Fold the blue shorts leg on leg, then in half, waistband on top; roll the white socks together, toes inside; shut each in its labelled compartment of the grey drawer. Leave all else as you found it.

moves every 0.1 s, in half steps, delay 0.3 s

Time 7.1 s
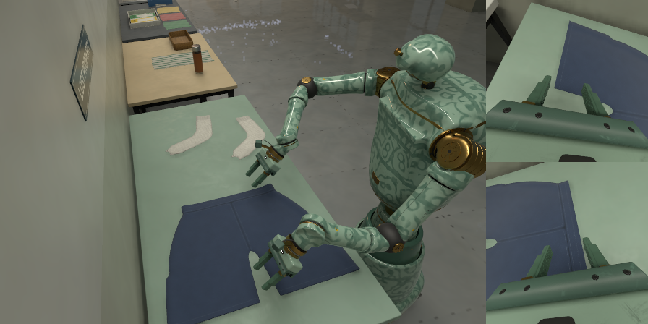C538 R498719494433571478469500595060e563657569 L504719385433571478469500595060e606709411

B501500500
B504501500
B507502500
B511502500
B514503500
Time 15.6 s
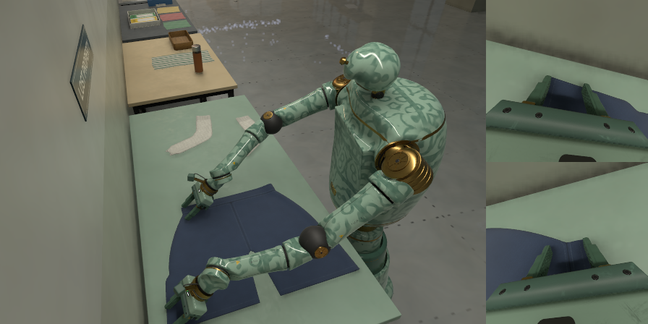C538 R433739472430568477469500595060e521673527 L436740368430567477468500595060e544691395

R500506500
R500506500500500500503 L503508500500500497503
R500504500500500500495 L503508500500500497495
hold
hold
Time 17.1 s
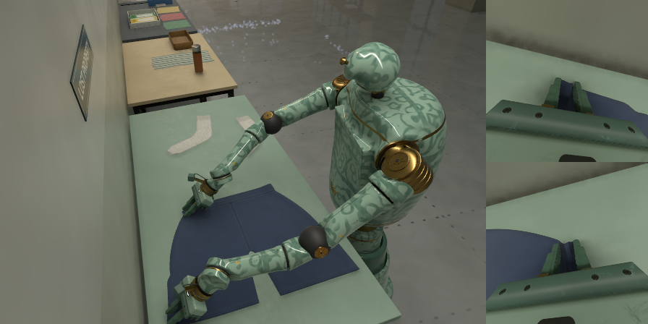C538 R433739471430567477469500595025e521673527 L436740367430568477469500595024e544691395

hold
R500506503501500499495 L501506499501500499496
hold
R498506504500502497495 L501508499499500499495
R498506504499502499495 L501508499499500499495
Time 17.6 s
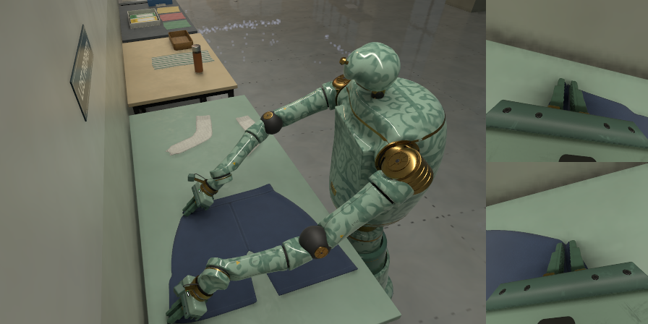C538 R433739471430568477468500595012e521673527 L436740368430568477469500595012e544691395

R501506504500502500495
R501506504501502499495
hold
L500508497500498497490
hold
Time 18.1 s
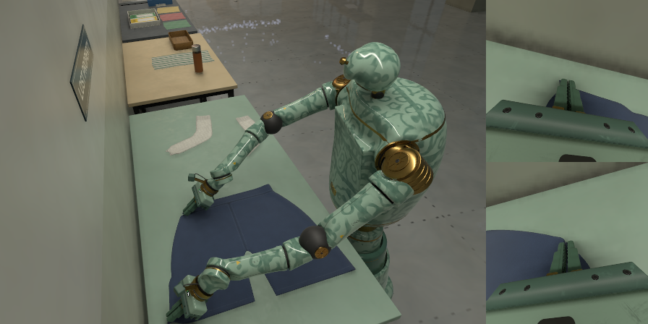C538 R433739471430567477469500595005e521673527 L436740368430568477469500595004e544691395

hold
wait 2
L503506497
hold
hold
L500508497
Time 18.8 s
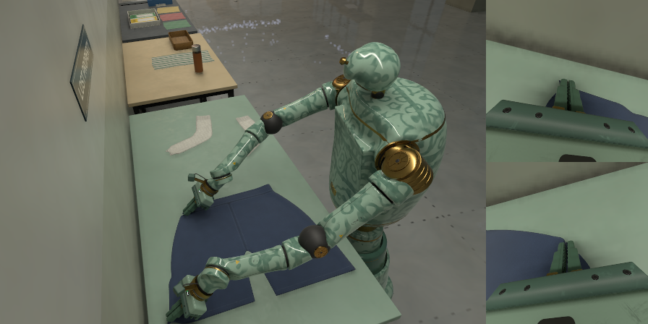C538 R433739471430568477469500595005e521673527 L436740368430568477468500595003e544691395

hold
hold
R500496506 L504490499
R501484504 L506470500
R504476504 L507456502500502500500
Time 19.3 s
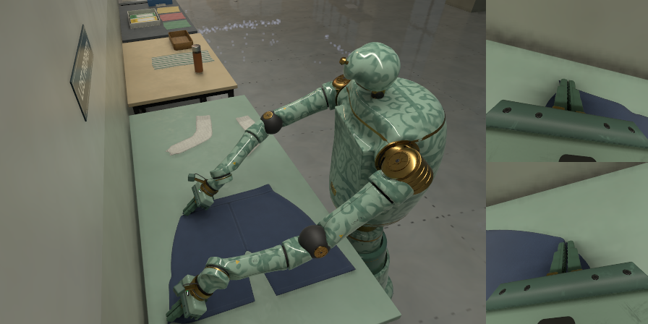C538 R433739471430568477469500595005e521673527 L436740368430568477468500595003e544691395

R507472505 L510450502
R506472503503500500500 L511450501
R506474503 L511452503
R507472505501502499500 L514450504
R508472506 L517448504
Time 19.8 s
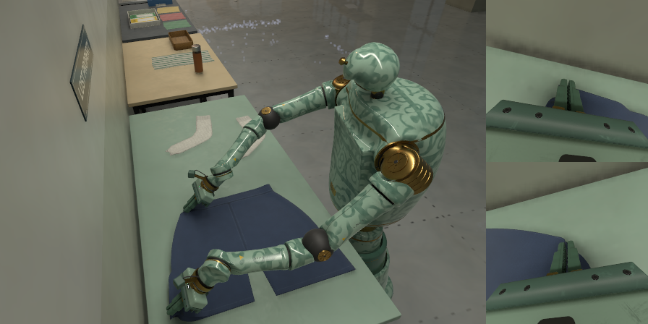C538 R434734471430568477469500595005e520670531 L437731369430568478470500595003e546694395

R510472505 L518446505
R511474506 L521446505
R512474505 L522446507
R514472506 L525446507
R515474505 L526446508
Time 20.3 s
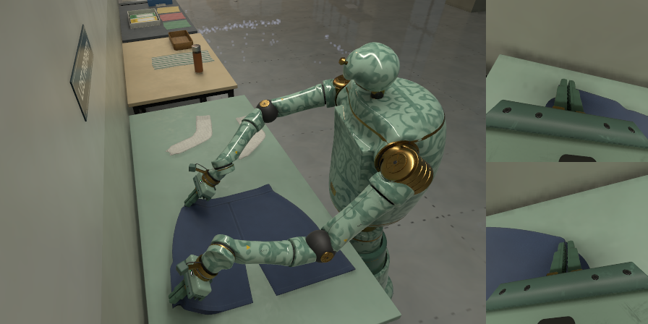C538 R436727471431569478469500595005e518665535 L441717370430568478469500595003e549697396

R515474508 L528448507
R517478507 L529452509
R517478507 L532454509
R517480507 L534456507
R517480507 L533458510
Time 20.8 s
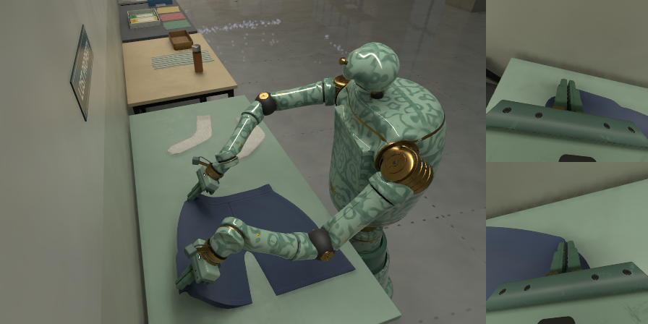C538 R440720473431569478469500595005e517659541 L448704373430568478470499595003e549699399

R517480507 L536458510
R517482507 L539460511
R518484508 L539462511
R519484507 L541464509
R518486505 L542466511
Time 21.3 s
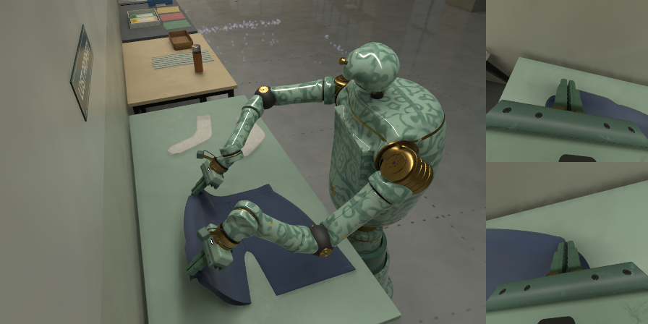C538 R445715474431569478469500595005e517655546 L457692376430568478470499595003e550700403

R517486507 L542468511
R518486508 L542470511
R518488508 L542472511
R518490508 L542474511e496498525
R517490507 L539476511e496496522
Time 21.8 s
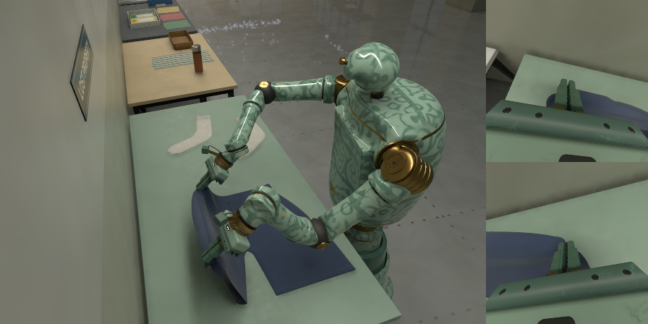C538 R450711476431569478469500595005e517652550 L468683379430568478470499595003e549701410

L525484504
hold
hold
hold
hold
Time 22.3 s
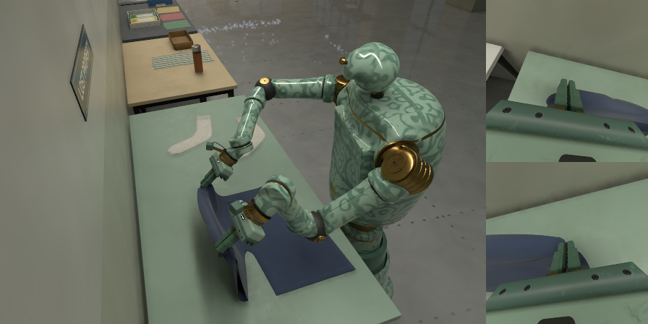C538 R453708477431569478469500595005e517650553 L477678382430568478470499595003e549700417

hold
hold
hold
hold
hold
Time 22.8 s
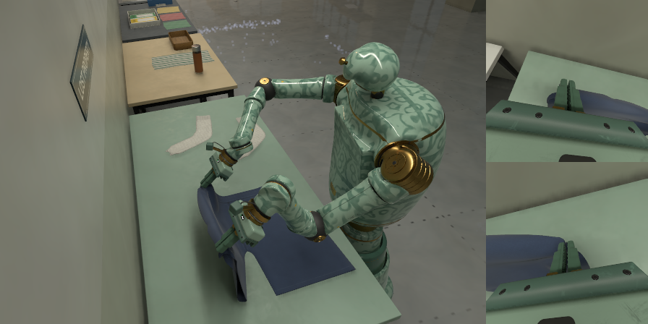C538 R453708477431569478469500595005e517650553 L477678382431569478470499595003e548700417

hold
hold
hold
hold
hold
hold
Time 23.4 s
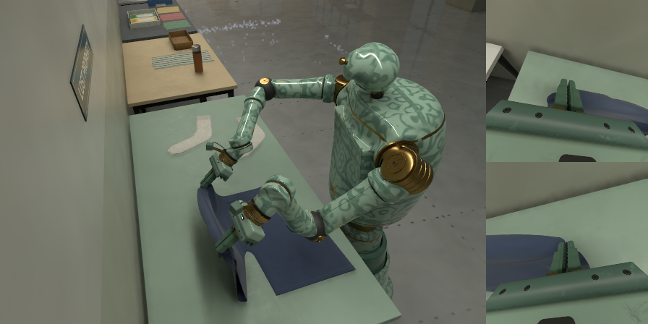C538 R453709477431569478469500595005e517650553 L476678382431569478470499595003e548700417

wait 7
B498499500
B489497500
L504496499 B476494500
B463491500
B453489500
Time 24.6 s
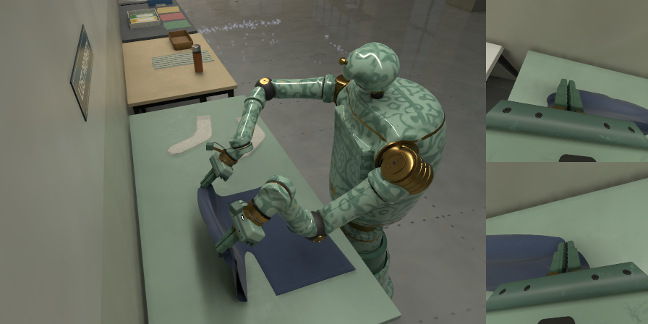C538 R454709477431569478469500595005e518650553 L477679382431569478470499595003e549700417

B447487499
B445486499
B446487500
B451489500
B461491499
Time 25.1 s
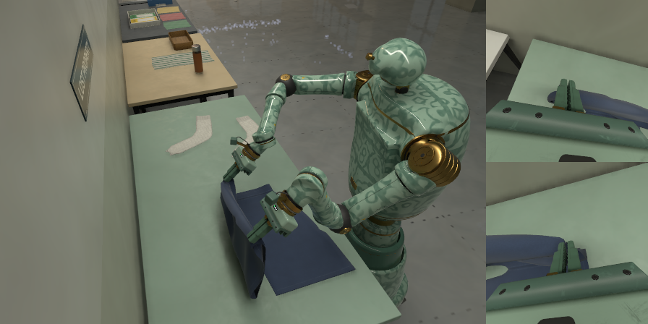C538 R477709485431569478469500595005e539650560 L501679390430569478470499595003e570700424

B473493499
B487497500
hold
hold
hold
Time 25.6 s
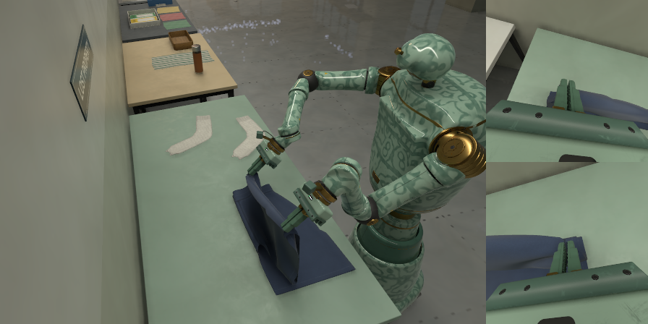C538 R499708493431568478469500595005e562650568 L522678398430568478470499595003e593700432

hold
L504496499
hold
hold
hold
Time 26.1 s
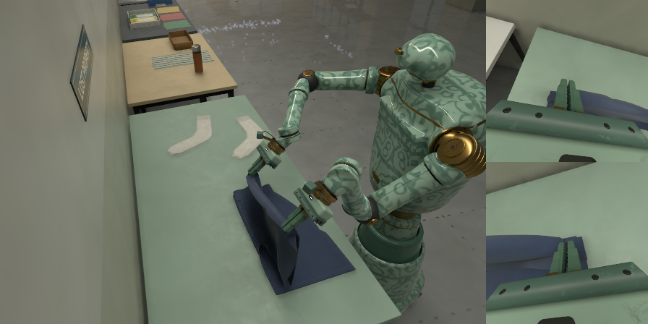C538 R498708492431569478469500595005e563650568 L521678397430568478470499595003e593700432

R503498500500500500500 L503498500500500500500
hold
L501498499
hold
hold
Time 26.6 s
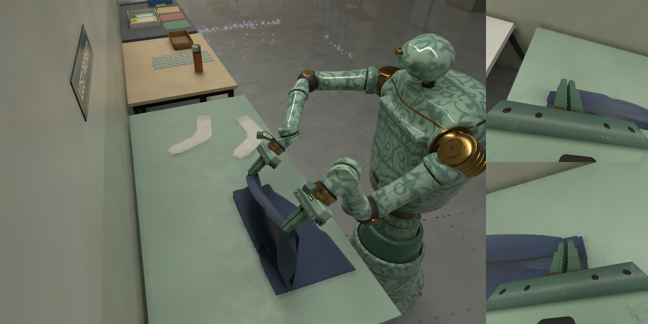C538 R498708492431569478469500595005e563650568 L521679397430569479470499595003e593700432

hold
hold
hold
hold
hold
